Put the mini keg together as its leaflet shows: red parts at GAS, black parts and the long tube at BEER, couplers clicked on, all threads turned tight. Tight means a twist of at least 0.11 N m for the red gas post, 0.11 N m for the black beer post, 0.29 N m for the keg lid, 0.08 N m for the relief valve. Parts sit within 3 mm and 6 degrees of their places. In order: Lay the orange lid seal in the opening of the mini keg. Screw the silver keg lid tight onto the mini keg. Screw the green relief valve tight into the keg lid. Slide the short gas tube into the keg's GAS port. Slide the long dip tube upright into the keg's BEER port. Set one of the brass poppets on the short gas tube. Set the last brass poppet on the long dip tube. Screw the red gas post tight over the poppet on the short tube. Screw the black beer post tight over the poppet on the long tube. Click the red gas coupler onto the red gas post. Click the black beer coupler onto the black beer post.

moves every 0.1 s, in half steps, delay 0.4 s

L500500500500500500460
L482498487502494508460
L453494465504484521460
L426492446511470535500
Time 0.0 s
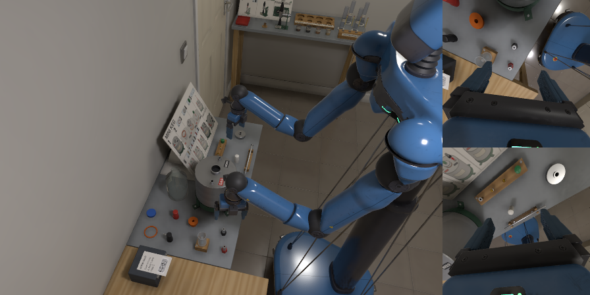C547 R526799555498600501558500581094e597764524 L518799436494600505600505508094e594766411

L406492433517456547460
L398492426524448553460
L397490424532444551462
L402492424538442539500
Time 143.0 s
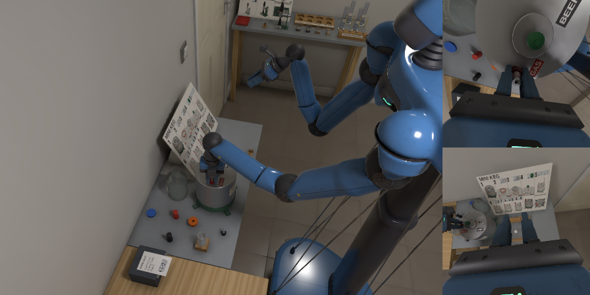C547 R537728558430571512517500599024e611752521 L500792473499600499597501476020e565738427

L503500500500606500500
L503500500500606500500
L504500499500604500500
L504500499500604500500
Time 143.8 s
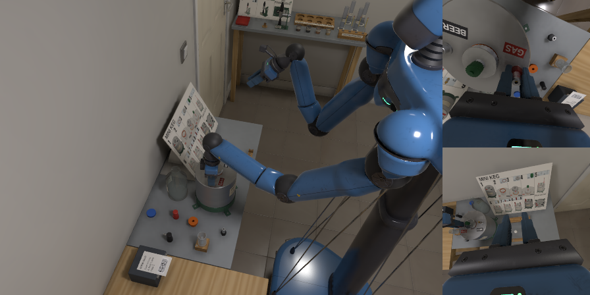C547 R537728558430571512517500599024e611752521 L500792473499600501473501404020e565738427

L503500498500604500500
L503500498500604500500
L503500498500606500500
L503500498500606500500
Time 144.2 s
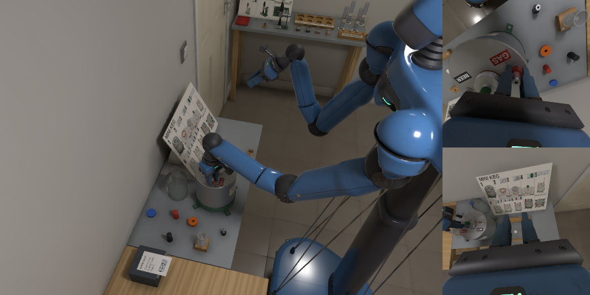C547 R537728558430571512517500599024e611752521 L500792474500600501412500453020e565738427

L503500498500604500500
L502500496500604500500
L502500496500604500500
L500500497500604500500
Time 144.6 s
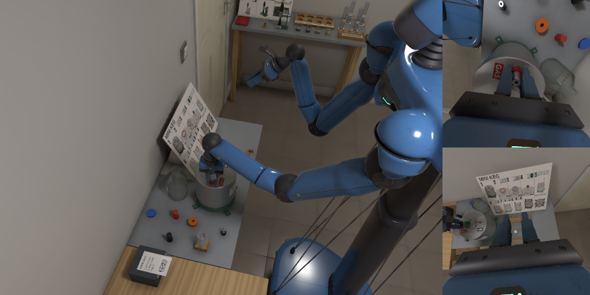C547 R537728558430571512517500599024e612752521 L500792474501600501405500531020e565738427

L500500497500604500500
L500500497500604500500
L500500497500604500500
L500500500500594500500
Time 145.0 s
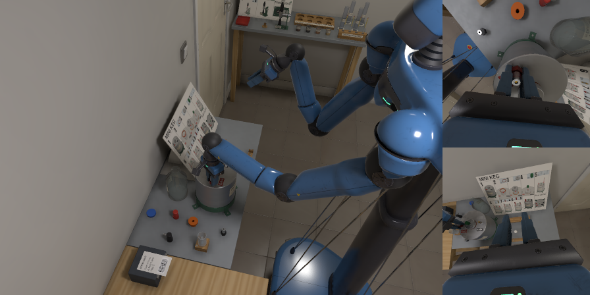C547 R537728558430571512517500599024e612752521 L500792473501600500456500590020e565737427

L500500500500556500500
hold
L500500500500502500500
hold
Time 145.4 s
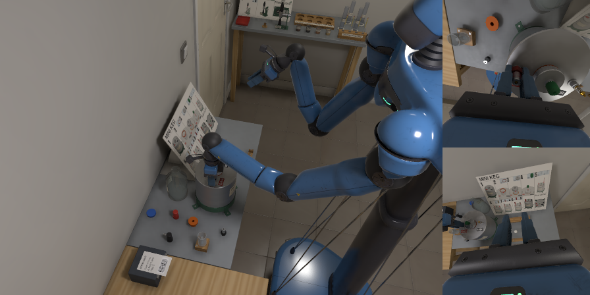C547 R537728558430571512517500599024e611752521 L500792473501600499532500595020e565737427

L500500500500500500512
hold
hold
hold
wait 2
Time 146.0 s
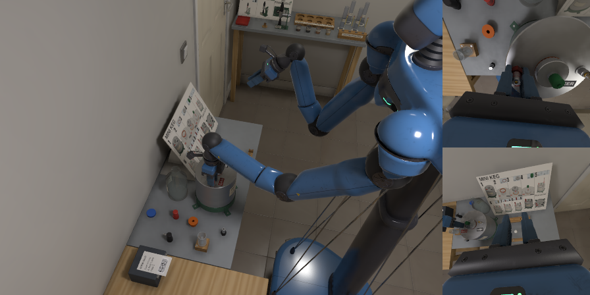C547 R537728558430571512517500599024e611752521 L500792473501600499539500592020e565737427

L500498500500490500500
L502498499500450500500
L502500499500414500500
L500500500500400500500
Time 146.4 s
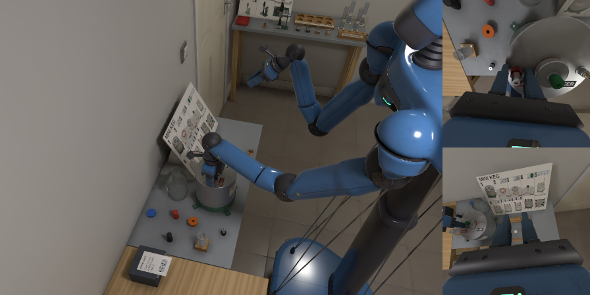C547 R537728558430571512517500599024e611752521 L500792473501600499539500592032e565737427

L500500500500396500500
L500498500500396500500
L500500500500396500500
L500500500500396500500
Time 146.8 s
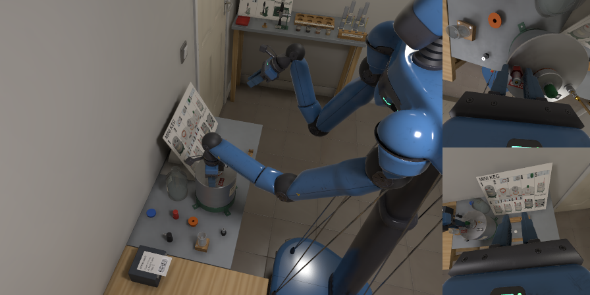C547 R537728558430571512517500599024e611752521 L500792473501600500484500599032e565737427

L500500500500396500500
L500498500500396500500
L500498500500396500500
L500500500500396500500
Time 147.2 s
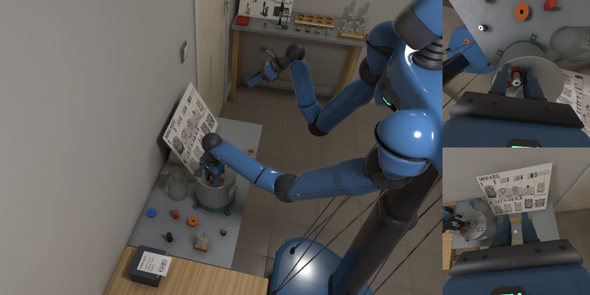C547 R537728558430571512517500599024e611752521 L500792473501600501418500557032e565738427

L500500500499396498500
L500500500499396498500
L500498500500398500500
L502500499500396500500
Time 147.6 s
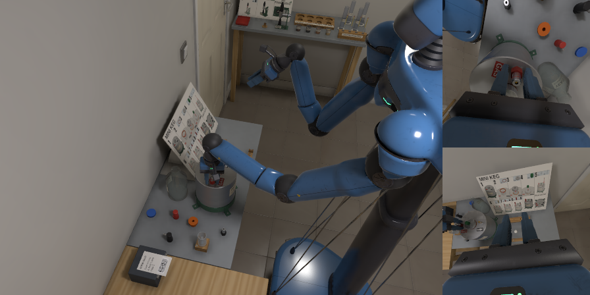C547 R537728558430571512517500599024e611752521 L500792473500600501402500480032e565738426

L502500499500396500500
L500498500500396500500
L500498500500396500500
L500500500500396500500
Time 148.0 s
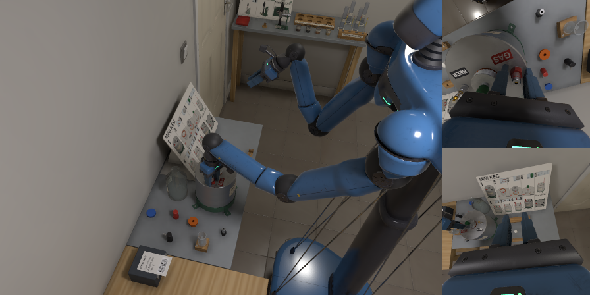C547 R537728558430571512517500599024e611752521 L500792473500600501447500415032e565738427

L500500500500396500500
L500498500500396500500
L502498499500396500500
L502500499500396500500
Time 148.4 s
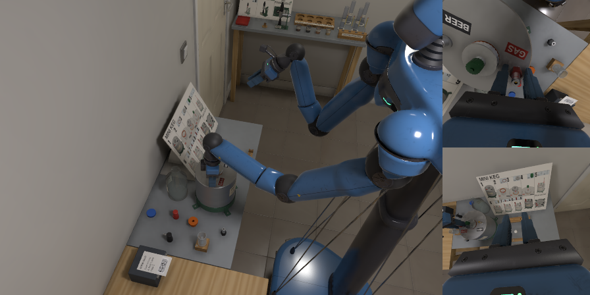C547 R537728558430571512517500599024e611752521 L500792473499600500524500403032e565738427

L500500500498396501500
L500500500498396501500
L502500499500406500500
L502500499500446500500
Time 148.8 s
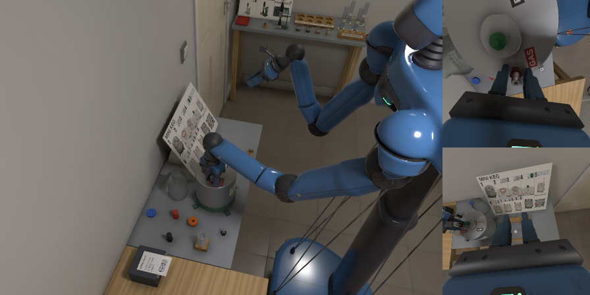C547 R537728558430571512517500599024e611752521 L500792473500600500587500450032e565738427

L500498500500482500500
L500498500
hold
L500500500500502500479
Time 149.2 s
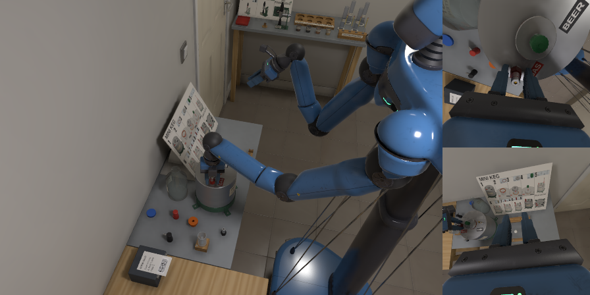C547 R537728558430571512517500599024e611752521 L500792473500600499599500511032e565737427

hold
hold
hold
hold
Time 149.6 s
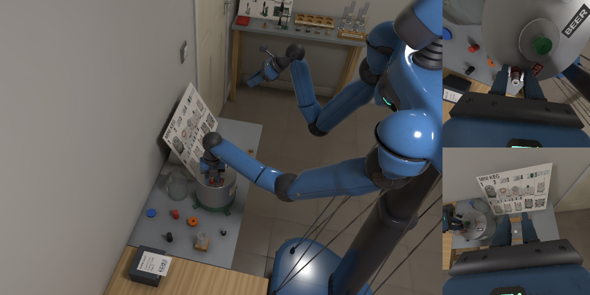C547 R537728558430571512517500599024e611752521 L500792473500600499599500512032e565737427

hold
L502500499500510500500
L502500499500550500500
L502500499500588500500
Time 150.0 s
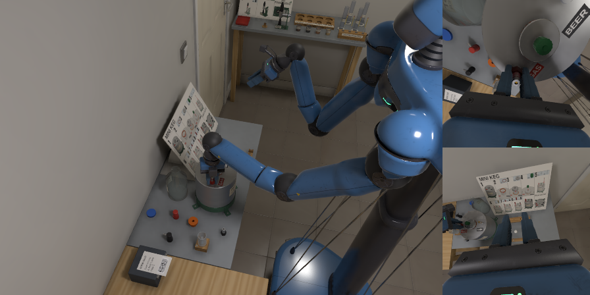C547 R537728558430571512517500599024e611752521 L500792473500600499599500512020e565737427

L502500499500604500500
L502500499500606500500
L502500499500606500500
L502500499500606500500
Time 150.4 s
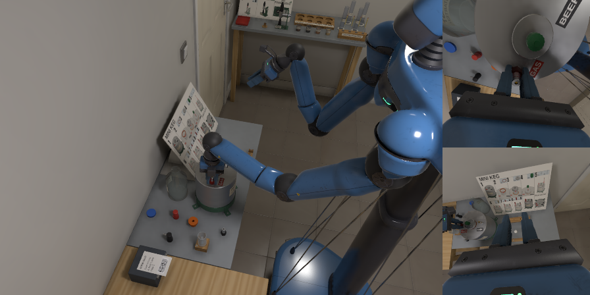C547 R537728558430571512517500599024e611752521 L500792473499600499597500476020e565738427

L502500499500606500500
L502500499500606500500
L502500499500606500500
L503500500499606498500
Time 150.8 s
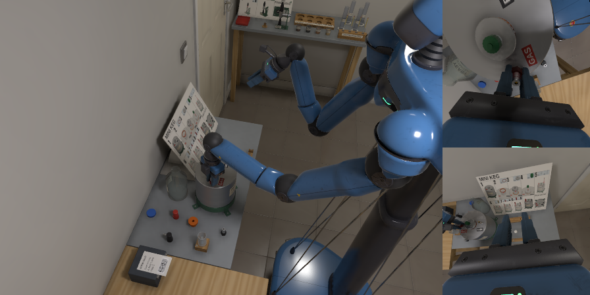C547 R537728558430571512517500599024e611752521 L500792473499600500548500412020e566738427

L503500500499606498500
L503500500500606500500
L503500500500606500500
L503500500499608498500
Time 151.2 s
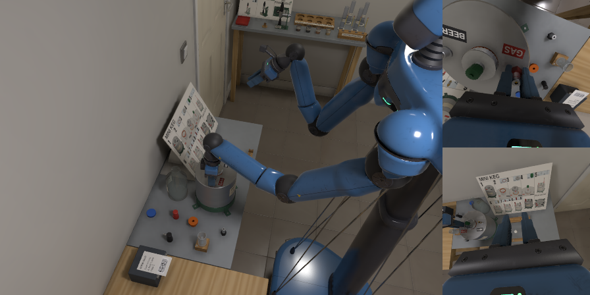C547 R537728558430571512517500599024e611752521 L500792473499600500469500405020e566738427

L503500500499606498500
L503500500500606500500
L503500500500606500500
L503500500499596498500
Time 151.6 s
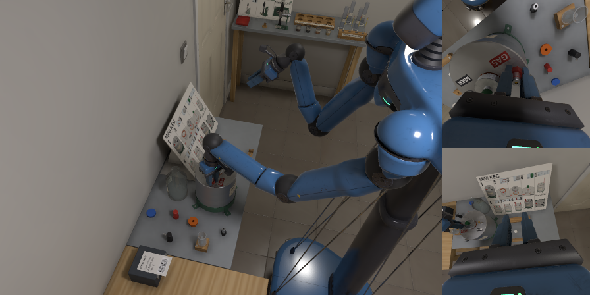C547 R537728558430571512517500599024e611752521 L500792473500600501409500458020e565738427

L503500500499558498500
L503498500500522500500
hold
hold
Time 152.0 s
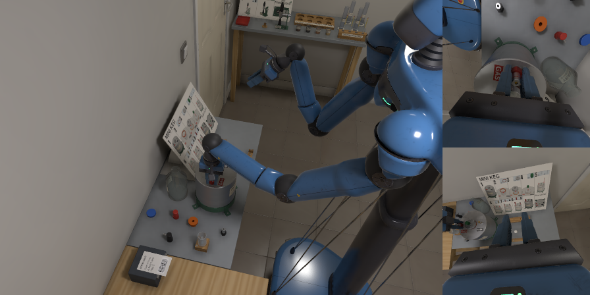C547 R537728558430571512517500599024e611752521 L500792473501600501406500534023e565737427

L502498499500500500511
hold
hold
hold
L500490500
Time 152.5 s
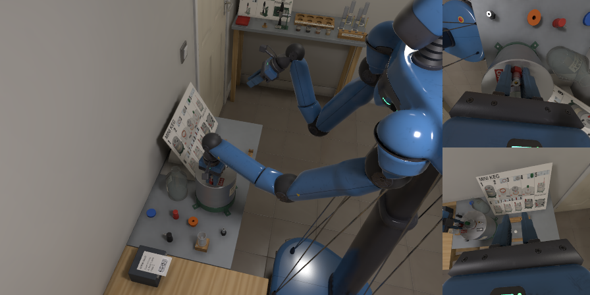C547 R537728558430571512517500599024e611752521 L500792473500600500409500542023e565738427

L500458500
L502436493504492502500
L510454470512468513500
L520484443519446523500
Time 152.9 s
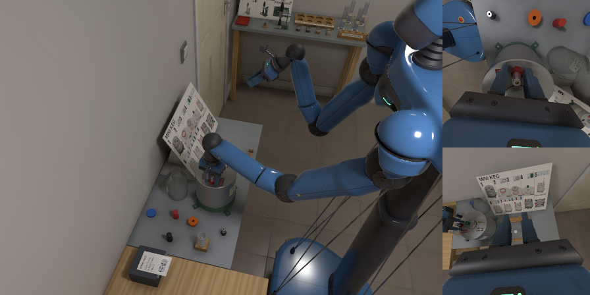C547 R537728558430571512517500599024e612752521 L500791473501600500409500542034e565738427

L523508433526432525500
L519530439534420522500
L515550449536410516500
L512562459538408504500
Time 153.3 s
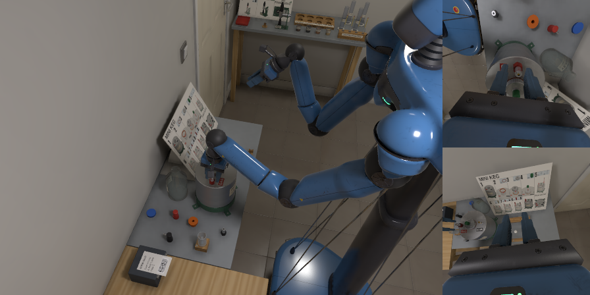C547 R537728558430571512517501599024e611752521 L502782467490599508403488521034e573745420

L512566466533408491500
L514570468526408478500
L514572468517410470500
L518574467507412462500
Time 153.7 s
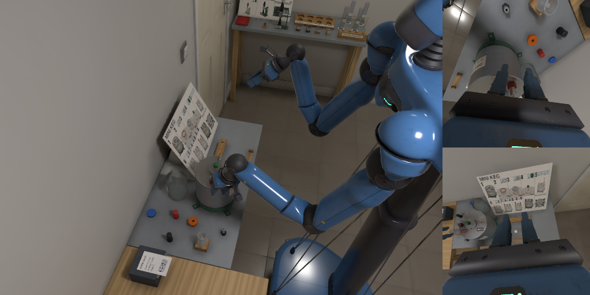C547 R538728558430571512517500599024e611752521 L506792455469593520414481453034e591755405

L521570467498418460500
L521568467492428462500
L517562473490444470500
L513554481490462480500
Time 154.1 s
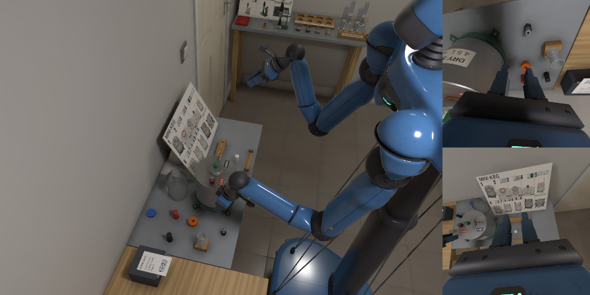C547 R537728558430571512517500599024e611752521 L509808448478597513464504407034e593756403

L508542487495478489500
L505528494
L502514499
L500506500500500500500
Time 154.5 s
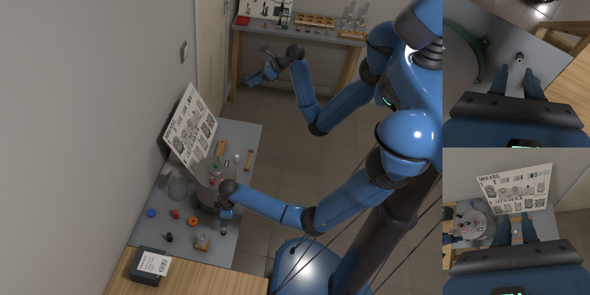C547 R537728558430571512517500599024e611752521 L513822442498600501509501400034e585754406

L500500500
hold
hold
L500526500
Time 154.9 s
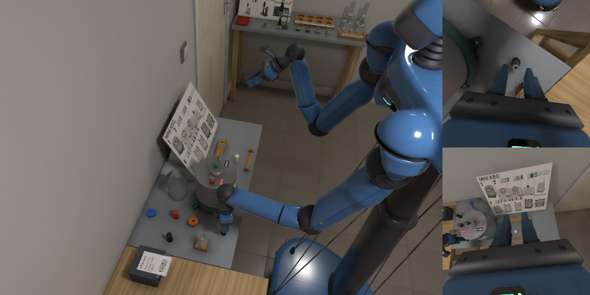C547 R537728558430571512517500599024e611752521 L514826442500600500513500401034e584753407

L500550500
L500546500
L498532501
L500516500
L502504499
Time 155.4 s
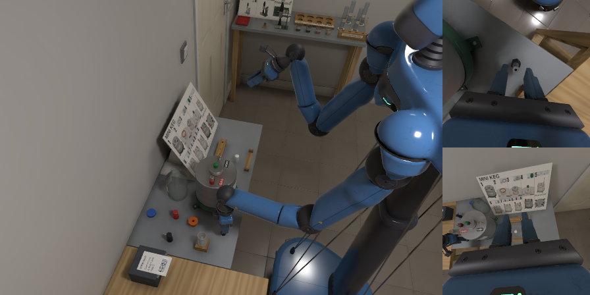C547 R537728558430571512517500599024e611752521 L514832442500600500513500401034e583753407

hold
hold
L500500500500500500466
hold
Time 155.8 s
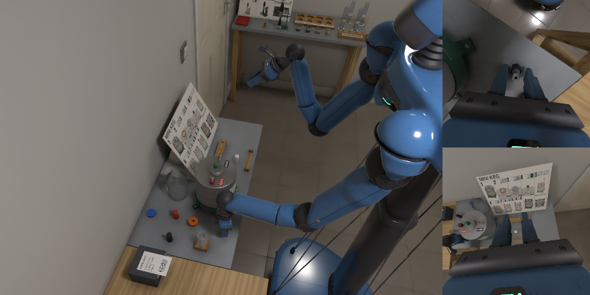C547 R537728558430571512517500599024e611752521 L513837442500600500513500401034e582752408

hold
L500498500
hold
hold
hold
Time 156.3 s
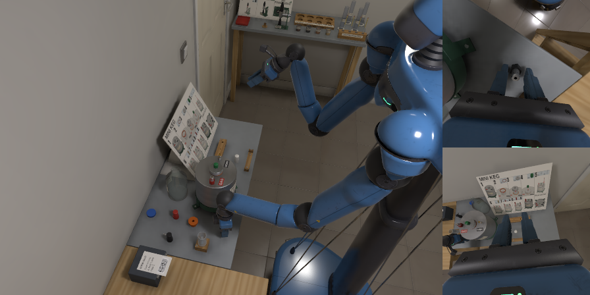C547 R537728558430571512517500599024e611752521 L513837442500600500513500401029e581752408

hold
L500476503502498503500
L497446510506492508500
L494420519515482517500
L491402529525472527500
